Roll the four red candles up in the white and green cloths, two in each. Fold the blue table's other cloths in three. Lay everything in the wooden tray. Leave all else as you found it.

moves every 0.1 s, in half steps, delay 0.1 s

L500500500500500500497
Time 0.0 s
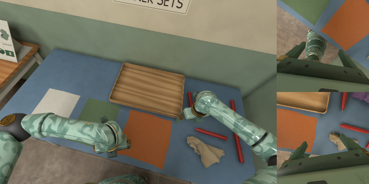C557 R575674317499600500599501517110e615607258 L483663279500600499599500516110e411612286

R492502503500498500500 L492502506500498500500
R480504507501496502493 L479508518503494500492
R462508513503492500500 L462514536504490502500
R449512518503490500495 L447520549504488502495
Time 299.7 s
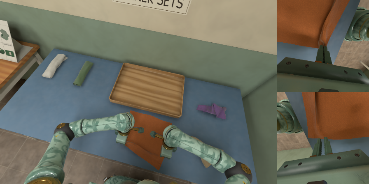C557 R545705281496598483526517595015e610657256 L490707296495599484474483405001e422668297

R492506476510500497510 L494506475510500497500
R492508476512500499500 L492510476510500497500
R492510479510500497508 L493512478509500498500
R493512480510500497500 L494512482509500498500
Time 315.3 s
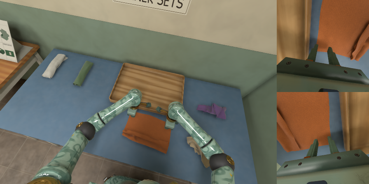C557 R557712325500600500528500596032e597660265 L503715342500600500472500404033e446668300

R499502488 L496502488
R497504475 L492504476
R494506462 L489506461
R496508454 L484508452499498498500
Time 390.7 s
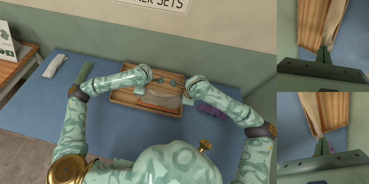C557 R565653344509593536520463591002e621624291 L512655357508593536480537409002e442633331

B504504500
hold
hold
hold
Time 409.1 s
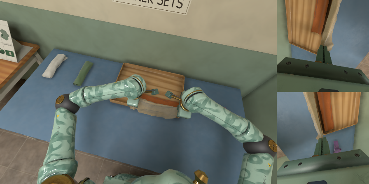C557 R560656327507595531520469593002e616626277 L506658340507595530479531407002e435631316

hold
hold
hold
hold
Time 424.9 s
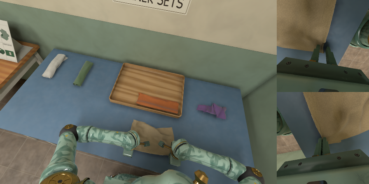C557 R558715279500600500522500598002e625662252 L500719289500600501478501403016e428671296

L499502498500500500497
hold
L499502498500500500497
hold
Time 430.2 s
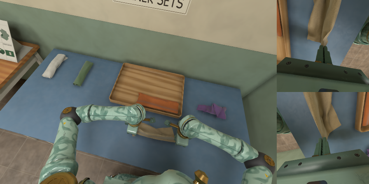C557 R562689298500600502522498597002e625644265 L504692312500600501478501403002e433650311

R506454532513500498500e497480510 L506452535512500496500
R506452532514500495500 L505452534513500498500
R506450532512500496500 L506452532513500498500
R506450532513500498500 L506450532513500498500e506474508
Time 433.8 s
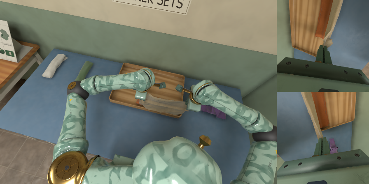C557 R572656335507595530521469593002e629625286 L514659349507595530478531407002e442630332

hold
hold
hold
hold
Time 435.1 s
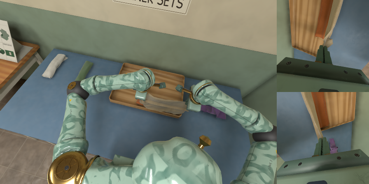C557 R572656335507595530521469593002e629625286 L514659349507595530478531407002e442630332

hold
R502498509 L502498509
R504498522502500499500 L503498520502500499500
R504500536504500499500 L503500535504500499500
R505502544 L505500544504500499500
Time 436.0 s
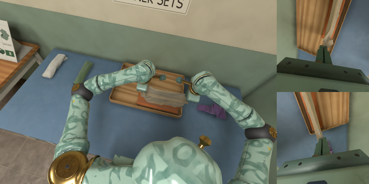C557 R575656350508594533521466592002e623628290 L516659364508594533478534409002e447635332

R506504545504500499500 L506500545506498498500e522520499
R507504547504500499500 L506500545
R509502546506500498500e477520512 L506500545504500499500
R506502545 L506502545507500500500
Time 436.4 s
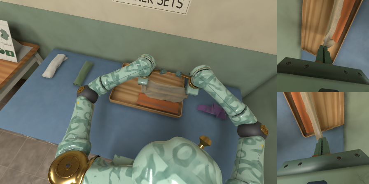C557 R576657361509593536521463591002e618632293 L518660374508593536479537409002e451638332

R506504545504500499500 L506502545
R508504544506500501500 L506502545506500498500
R508504544507500500500 L509500546506500498500
R506506542506500498500 L508502544507500500500
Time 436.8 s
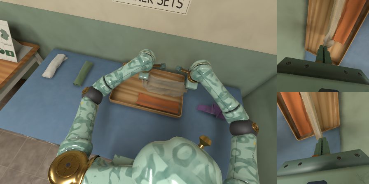C557 R578658371509592539520460589002e613634296 L519661384509592539479540411002e456640332

R506510542506500498500 L506506545509500498500
R506514542507500500500 L506512545508500497500
R506518542507500500500 L508516544508500497500
R506520542506500498500 L508518544
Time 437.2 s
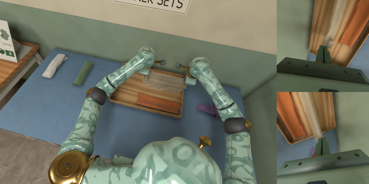C557 R579661379509590542520457588002e609635297 L520663393510590542480543412002e460640332

R508522541508500497500 L508520544507500500500
R507522540509500498500 L506520542509500498500
R505520531 L505518534
R504514522504500499500 L504512522506500498500
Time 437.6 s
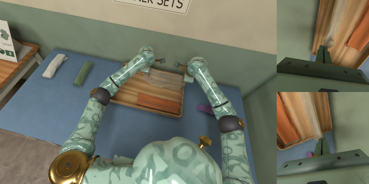C557 R581666389510588546520453586002e603636300 L522669403510588546480547414002e465640331

R501506512 L501504512
hold
hold
hold
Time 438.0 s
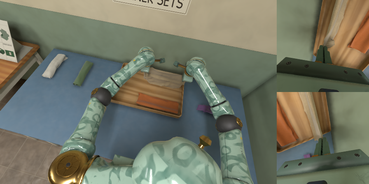C557 R581667391511588547520452585002e603637300 L522669404511587548480549415002e465640331

hold
hold
hold
hold
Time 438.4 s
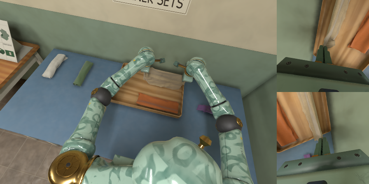C557 R582667391511588547520452585002e603637300 L522669404511587548480549415002e465640331

hold
hold
hold
hold
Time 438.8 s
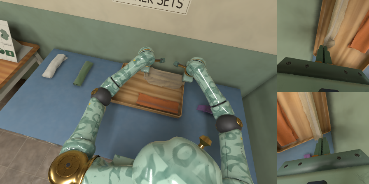C557 R582667391511588547520452585002e603637300 L522669404511587548480549415002e465640331

hold
hold
hold
hold
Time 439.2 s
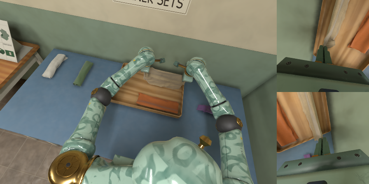C557 R582667391511588547520452585002e603637300 L522669404511587548480549415002e465640331

hold
hold
R501504502502500499500 L501504502
R502508506 L504510505502500499500
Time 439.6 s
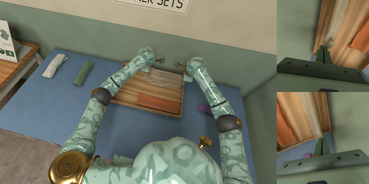C557 R582667391511587548519451585002e603637300 L522670404511587548480549415002e465640331

R503514510504500499500 L504516509504498499500
R502518513509500498500 L503518515506498498500
R505518516510500497500 L503516518510500497500
R505514521512498496500 L504514519513502498500
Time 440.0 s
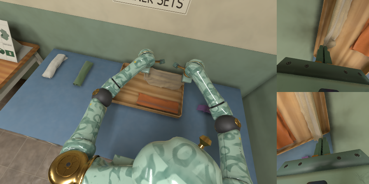C557 R582671393512585551519448583002e602638300 L523673407511586550482552416002e466642331

R504512522513498498500 L504514522513500498500
R505514521513500498500 L505514524512500496500
R505516521510500497500 L505514521510500497500
R504516519510500497500 L504514519510500497500
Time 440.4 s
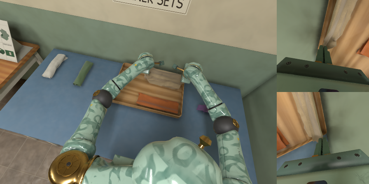C557 R584675399513580559517440578002e601641300 L524677412513580558482560422002e466644330

R503516518510500497500 L503516518510500497500
R503516518512500499500 L503518518510500497500
R503518518512500499500 L505518516513500498500
R505520516510500497500 L505518516513500498500
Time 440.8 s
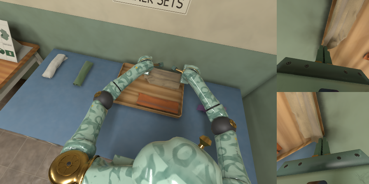C557 R584678403514576564517434574002e600642300 L525681416515576563483565426002e467645330

R503518515510500497500 L503518518510500497500
R503518515510500497500 L502518516510500497500
R503518515510500497500 L503518515510500497500
R503520515510500497500 L505518516510500497500
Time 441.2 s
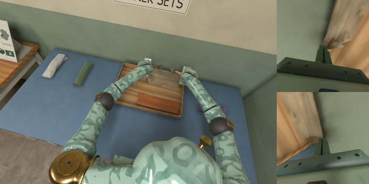C557 R585683407516570570515428568002e598645299 L526686420516569570485572432002e468648329

R503518518512500499500 L505518516510498497500
R503518518512500499500 L505518516510498497500
R503518515512500496500 L502518516510500497500
R503518515512500496500 L502518516510500497500
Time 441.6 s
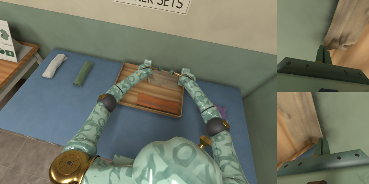C557 R586687411517563575514423562002e595647299 L527690424517564575486577438002e471649328

R503518515510500497500 L503518515512500499500
R503520515510500497500 L503518515512500499500
R503520515510500497500 L505518516510500497500
R502518513510500497500 L503518515510500497500
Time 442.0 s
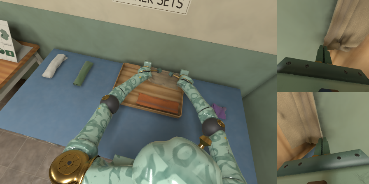C557 R587692414518557580512418556002e590648300 L528694428518558580488582444002e476649327

R503514510509500498500 L503514510509500498500
R502510506507500500500 L500510507506500498500
R500502503 L501502504504500499500
hold
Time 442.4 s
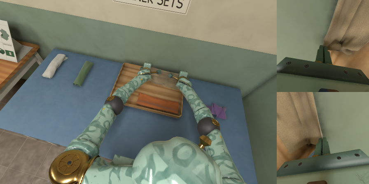C557 R587694416518553583512415552002e587649301 L528697430519553582488585448002e480649325

hold
hold
hold
L500498497
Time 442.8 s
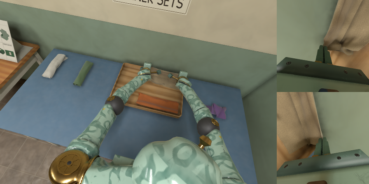C557 R587694416518553583512415552002e586649301 L528697430519553583488585448002e480649325

R500490493496500501500 L500490493496500501500
R498480487491500502500 L497480485491500502500
R496470478485502503500 L493468478487500502500
R494462472481502504500 L493462470482500503500
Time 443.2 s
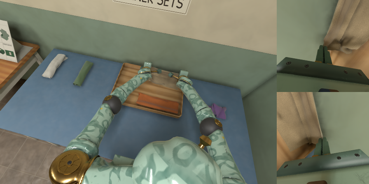C557 R587691414518558579513419557002e591648300 L528693427518558579488581443002e474650327

R494458468478500504500 L492458466479500505500
R494458465478500504500 L493458463479502505500
R493456463479500505500 L491456464481502504500
R491454464481500504500 L491456464481500504500
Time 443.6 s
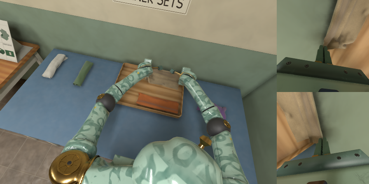C557 R586683407517569571515427567002e596646299 L526686421516568571485573433002e469649328

R490452465481500504500 L491454464481500504500
R491452464481500504500 L491452464481500504500
R491452464481500504500 L490452463481500504500
R490456463482500503500 L490456460481500504500
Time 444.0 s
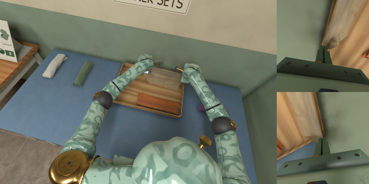C557 R583672399514579559517439577002e600641300 L524675412514579560483561423002e466645330

R488466459482500503500 L490466460481500504500
R488476457481502504500 L489476458481500504500
R488486454482502506500e512488499 L487486452482500503500e486496505
R488492449484500505500 L487492448482500503500e482500503
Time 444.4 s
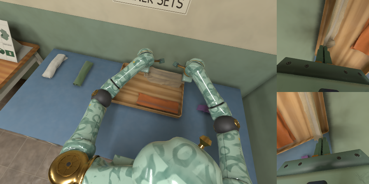C557 R581667390511586549519450584002e603639300 L522669403512586549481551416002e464643331

R487494445482500503500 L486498443484500505500
R487496445482500503500 L487500442484500505500
R487498452485502503500 L489500451485500503500
R490500463490502503500 L491500464487498502500
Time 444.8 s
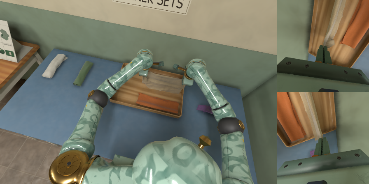C557 R578666379509592539520460589002e606639298 L519669392509591540479541411002e460644331

R495502479494500502500 L496500481
hold
hold
L499500498
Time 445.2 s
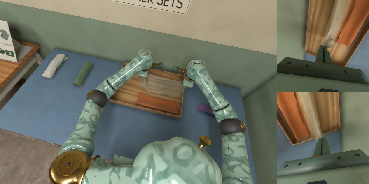C557 R578666376509593536520463590002e607639298 L518669390508593537480538410002e459644331

hold
hold
hold
hold
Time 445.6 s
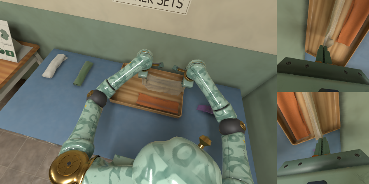C557 R577666376509593537521462590002e607639298 L518669390508593537480538410002e459644331

hold
hold
hold
hold
